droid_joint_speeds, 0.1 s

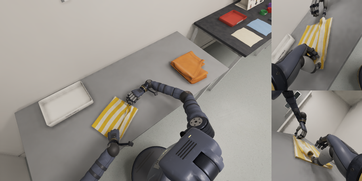R joints 40 46 -50 70 152 -74 -101, 521 -173 850, 2 80 -60, 1 60 80, 41, tips 15 19 124, 21 75 125, 4 75 125, -12 75 121, -28 77 109. L joints 63 47 -85 131 37 -65 53, 416 74 820, 1 0 -100, -80 60 -1, 17, tips 15 -32 123, 21 -64 125, 4 -65 124, -13 -61 122, -28 -63 109. Torso joints 626. Base. Camera 177 139 1817, 36 -37 -86, -72 -69 0

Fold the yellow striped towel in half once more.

[-0.03, 0.01, 0.01, 0.13, -0.02, 0.10, 0.04, 0.57, 0.000, 0.000, 0.000, 0.000, 0.000, 0.000, 0.000, 0.000, 0.000, 0.000, 0.000, 0.000, 0.000, 0.000, 0.000, 0.00, 0.01, 0.00, 0.00, 0.00, 0.00, 0.00, 0.80, 0.000, 0.000, 0.000, 0.000, 0.000, 0.000, 0.000, 0.000, 0.009, 0.000, 0.000, 0.000, 0.000, 0.000, 0.000, 0.000, 0.000, 0.000, 0.00]
